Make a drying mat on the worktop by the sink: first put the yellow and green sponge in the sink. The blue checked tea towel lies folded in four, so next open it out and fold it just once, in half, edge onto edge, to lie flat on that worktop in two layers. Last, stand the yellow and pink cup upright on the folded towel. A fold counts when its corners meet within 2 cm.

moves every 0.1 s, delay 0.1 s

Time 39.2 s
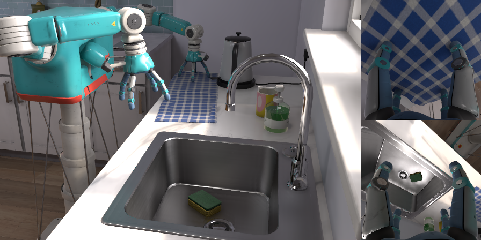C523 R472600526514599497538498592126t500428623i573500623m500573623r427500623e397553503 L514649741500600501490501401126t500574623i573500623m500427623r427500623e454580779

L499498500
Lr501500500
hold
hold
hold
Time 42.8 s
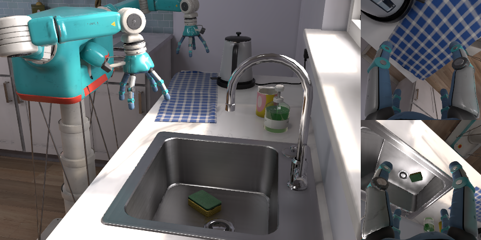C523 R472600526514599497538498592126t500428623i573500623m500573623r427500623e397553503 L512617732509600498483499401126t500573623i573500623m500427623r428500623e453569780

L499497438497506490500
L500498439497506490500
L500500439496506490500
L500499438496505490500
L500499439497505490500
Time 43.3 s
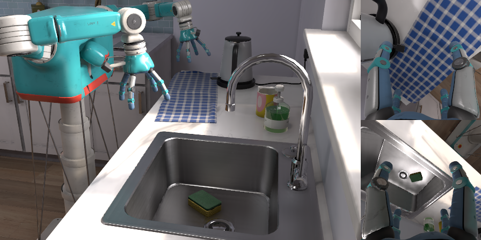C523 R472601526514599497538498592126t500428623i573500623m500573623r427500623e397552503 L512616699527596490473498404126t500573623i573500623m500427623r428500623e469577767

L501499439497506489500
L507500442496506489500
L514501445496505488500
L523502453496504488500
L530503460495504489500
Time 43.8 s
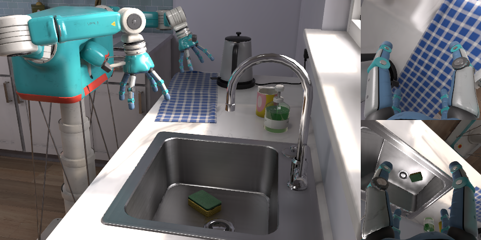C523 R472600526514599497538498592126t500428623i573500623m500573623r427500623e397552503 L517616667544588481464499407126t500573623i573500623m500427623r428500623e482584746

L535503465495504489500
L537503468495504489500
L538503470495503488500
L538503470495503488500
L538504470495504489500
